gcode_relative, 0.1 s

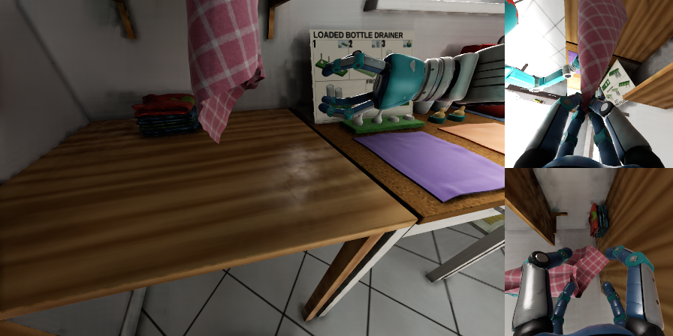R 471 -226 928, 57 81 -14, -64 33 -70, 66, tips 0 -40 123, 39 0 123, 0 40 123, -40 0 123. L 465 -52 1257, 0 -58 -82, 49 71 -50, 0, tips 0 4 126, 8 0 124, 0 -8 125, -6 0 128. Base. Head -11 37. Camera 162 -17 997, 78 -16 -61, -20 -98 0

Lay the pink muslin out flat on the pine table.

T1 G91 G1 X-0.4 Y1.2 Z0.2 A2.0 B1.1 C0.3 S48.1
T1 M100 (thumb) 0.0 6.0 0.0
T1 M100 (index) -6.0 0.0 0.0
T1 M100 (middle) 0.0 -6.2 0.0
T1 M100 (ring) 6.2 0.0 0.0
T2 G91 G1 X-0.4 Y0.2 Z1.5 A-0.1 B0.6 C1.3 S0.5
